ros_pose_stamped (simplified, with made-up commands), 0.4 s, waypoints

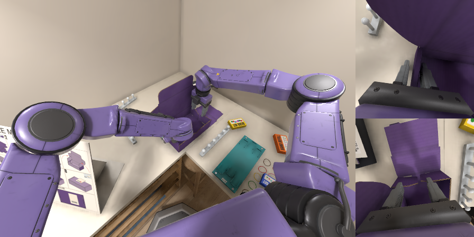R 553 -285 76, 2 0 -100, -91 -41 -2, 60. L 481 -73 33, 50 23 -83, 40 -92 -1, 30. Base. Head -18 50. Camera 120 -23 591, 61 -20 -77, -31 -95 0
right_pose: {position: {x: 0.5528, y: -0.2847, z: 0.0761}, orientation: {x: -0.838, y: 0.545, z: -0.008, w: 0.007}}
right_gripper: {position: 0.0602}
left_pose: {position: {x: 0.4814, y: -0.0731, z: 0.0328}, orientation: {x: -0.938, y: -0.193, z: -0.280, w: 0.065}}
left_gripper: {position: 0.0299}
base: {forward: 0.0000, left: 0.0000, turn_left: 0.000}
head: {pan: -0.314, tilt: 0.874}

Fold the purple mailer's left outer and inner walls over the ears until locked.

right_pose: {position: {x: 0.5519, y: -0.2860, z: 0.0652}, orientation: {x: -0.839, y: 0.544, z: -0.001, w: 0.000}}
right_gripper: {position: 0.0604}
left_pose: {position: {x: 0.4838, y: -0.0717, z: 0.0323}, orientation: {x: -0.933, y: -0.189, z: -0.298, w: 0.072}}
left_gripper: {position: 0.0298}
base: {forward: 0.0001, left: 0.0000, turn_left: 0.000}
head: {pan: -0.315, tilt: 0.875}
